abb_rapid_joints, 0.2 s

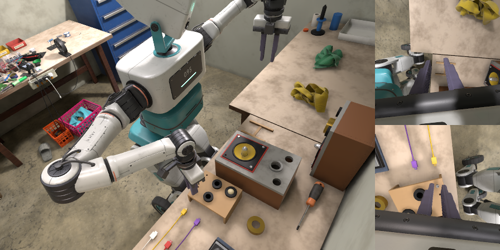R joints 119 70 -123 137 -87 80 -2, 309 -272 92, 0 0 -100, -91 42 0, 18. L joints 138 67 -105 116 -60 108 -31, 335 310 297, 0 0 -100, 99 12 0, 31. Torso joints 270. Base. Camera 607 -577 853, -46 52 -72, 82 55 -12
T_ROB_R: MoveAbsJ [119.4,70.4,-123.1,137.0,-87.1,79.6,-1.9], vmax, fine, tool0;
T_ROB_R: g_MoveTo 18.1;
T_ROB_L: MoveAbsJ [137.6,67.2,-104.7,116.2,-60.1,108.3,-31.5], vmax, fine, tool0;
T_ROB_L: g_MoveTo 31.3;
Set_torso [269.8];
Set_base [0.0,0.0,0.0];

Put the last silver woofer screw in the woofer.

T_ROB_R: MoveAbsJ [118.2,70.1,-123.6,137.0,-88.5,78.6,-1.6], vmax, fine, tool0;
